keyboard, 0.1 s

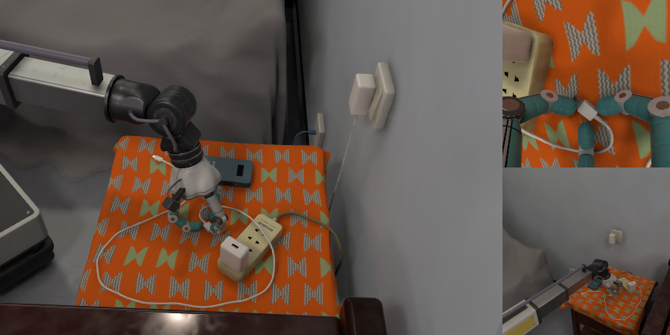R -30 818 586, 27 91 -31, -60 41 68, 26, tips 0 -21 133, 18 10 133, -18 10 132. Camera 1382, 5 74 67, 100 -6 0

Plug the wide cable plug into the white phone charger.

> x2 thumb 0 3 -1 index -2 -1 0 middle 2 -1 -1
